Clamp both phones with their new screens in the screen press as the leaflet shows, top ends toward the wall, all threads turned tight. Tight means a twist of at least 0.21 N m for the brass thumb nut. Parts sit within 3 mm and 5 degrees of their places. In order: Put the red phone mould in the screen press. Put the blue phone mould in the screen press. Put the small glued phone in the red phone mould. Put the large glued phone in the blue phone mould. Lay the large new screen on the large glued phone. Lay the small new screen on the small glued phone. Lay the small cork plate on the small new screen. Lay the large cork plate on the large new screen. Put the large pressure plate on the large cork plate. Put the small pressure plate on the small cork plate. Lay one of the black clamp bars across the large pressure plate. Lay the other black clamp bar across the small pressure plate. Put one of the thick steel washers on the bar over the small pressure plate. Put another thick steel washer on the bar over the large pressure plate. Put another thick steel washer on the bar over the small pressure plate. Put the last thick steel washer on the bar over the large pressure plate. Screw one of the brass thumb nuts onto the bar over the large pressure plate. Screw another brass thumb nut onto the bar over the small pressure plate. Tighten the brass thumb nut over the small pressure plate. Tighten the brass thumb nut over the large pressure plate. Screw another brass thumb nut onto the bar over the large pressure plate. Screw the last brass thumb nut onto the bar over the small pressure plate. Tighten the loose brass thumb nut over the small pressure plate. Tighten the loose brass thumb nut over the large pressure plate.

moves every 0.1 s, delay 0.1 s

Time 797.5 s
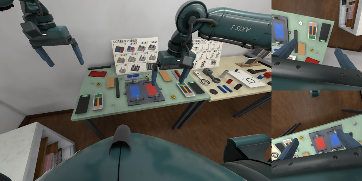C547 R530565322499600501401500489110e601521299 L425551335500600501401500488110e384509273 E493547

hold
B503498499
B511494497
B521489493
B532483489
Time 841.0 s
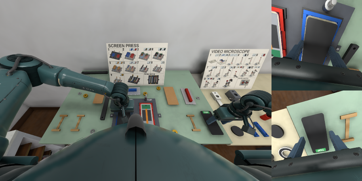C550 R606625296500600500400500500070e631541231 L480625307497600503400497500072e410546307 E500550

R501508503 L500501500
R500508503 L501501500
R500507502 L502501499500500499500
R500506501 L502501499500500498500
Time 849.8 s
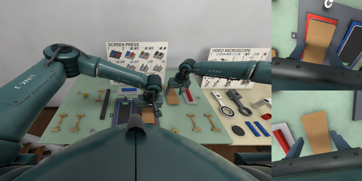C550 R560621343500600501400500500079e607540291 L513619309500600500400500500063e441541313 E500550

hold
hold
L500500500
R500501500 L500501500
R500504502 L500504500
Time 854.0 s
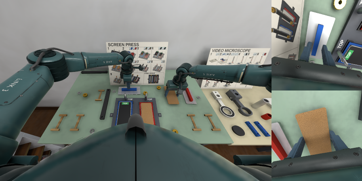C550 R560628345500600501400500500071e605543293 L485619358501600501502501400031e428545312 E500550

L500521500
L500517500
L500510500
L500504500
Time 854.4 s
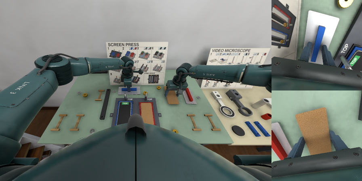C550 R560628345500600501400500500071e605543293 L485627358501600500502500400031e430550312 E500550

hold
hold
L501500500500500500481
hold
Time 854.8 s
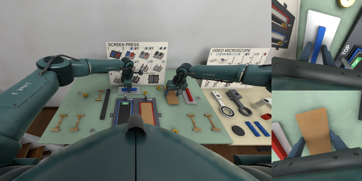C550 R560628345500600501400500500071e605543293 L485628358501600501502501400031e430550312 E500550

L500500500
hold
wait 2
R500498500 L499498500500500500494
R500490500 L498490499500499500500
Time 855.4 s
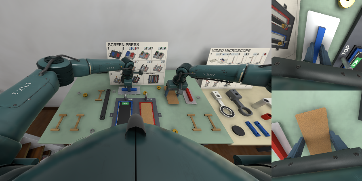C550 R559628345500600501400500500071e605543293 L485628358501600501502501400016e430550312 E500550

R499479500 L495481497500495500500
R493465497 L483474489500485500500e475479498
R486458493 L468474479500475500500
R474461488 L459480474500468500500
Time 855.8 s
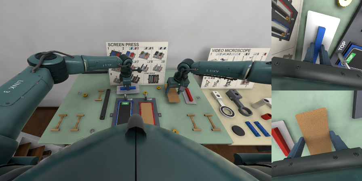C550 R558620344500600501400500500071e606539292 L482621356500600501512501401016e424545311 E500550

R464471483 L458489472499466500500
R457482480 L466494478499473500500
R453490478e479491516 L477497485499481500500
R452495477 L489498492500490500500
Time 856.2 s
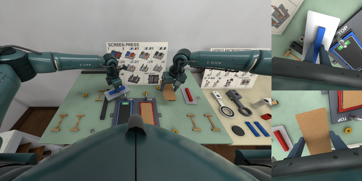C550 R544607338500600501400500500071e603534295 L465616345500600501554500416016e405540305 E500550

R452497477 L496499497
R452498477
R452497477
R453497477
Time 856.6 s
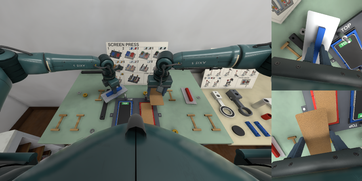C550 R523605328500600501400500500071e591532303 L462615343500600501561500421016e401539303 E500550

R452497477
R452497477e457498514
R452499477e456497511
R453505478 Le501498502
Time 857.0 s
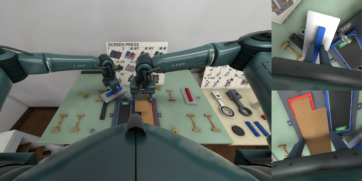C550 R502604318500600501400500500071e574532310 L462616343500600501561500421016e402539303 E500550

R456513479
R465525483
R476537487
R487534494
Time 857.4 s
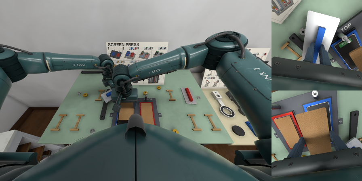C550 R482612309500600501400500500071e553537313 L462615343500600501561500421016e402538303 E500550

R496526498
R499514500
hold
R500500500
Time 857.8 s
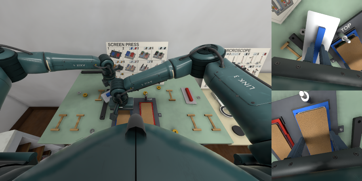C550 R480621308500600501400500500071e550541313 L462615343500600501561500421016e402538303 E500550

hold
hold
R501503500
R501507500
R500507500
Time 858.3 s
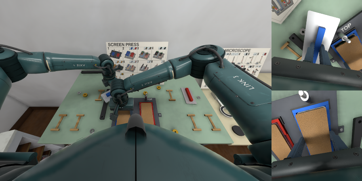C550 R480622308500600501400500500071e551542313 L462615343500600501561500421016e402538303 E500550

R500505500
R500503500
R500503500
hold
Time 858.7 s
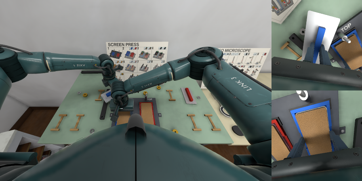C550 R480624308500600501400500500071e550543313 L462615343500600501561500421016e402538303 E500550

hold
R500500500500500500512
hold
hold
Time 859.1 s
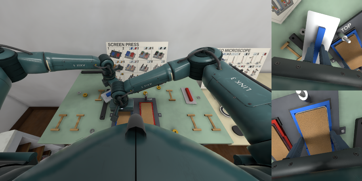C550 R480624308500600501400500500080e550543313 L462615343500600501561500421016e402538303 E500550

hold
R501498500 L500497500
R504490501 L500491500
R509481503500500500460 L501482499500498500500
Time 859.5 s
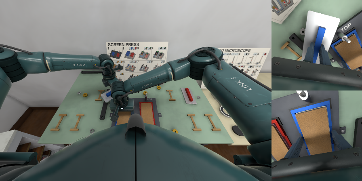C550 R480624308500600501400500500083e550543313 L462615343500600501561500421016e402538303 E500550

R525479509500500500460 L505471492500493500500
R541483514500501500460 L509465483500488500500
R550490517500501500460 L515470473500480500500
R553497519 L520480464499472501500
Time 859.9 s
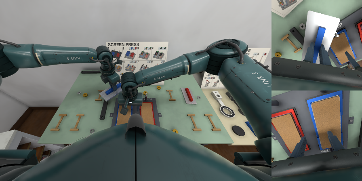C550 R493616313500600501400500501056e562538312 L465603338501600501572500430016e400533302 E500550

R553501519 L522491460499469501500
R553502519500501500500 L523498459500468500500
R553502519 L522508459500469500500
R553502518 L520516462500471500500e515504508
